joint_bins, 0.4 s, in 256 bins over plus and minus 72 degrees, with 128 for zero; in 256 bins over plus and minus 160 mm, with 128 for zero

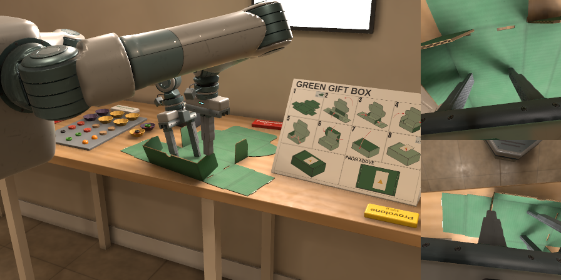R joints 100 25 -117 99 -84 66 -110, 604 -110 95, 0 0 -100, -1 100 0, 0. L joints 83 21 -104 83 92 -59 -28, 650 24 17, 0 -26 -97, 100 1 0, 84. Torso joints 780. Base. Camera -347 -951 633, 70 61 -37, 65 -76 -3

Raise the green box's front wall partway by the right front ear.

131 128 130 123 133 131 122 0 128 128 128 128 128 128 128 168 127 128 128 128
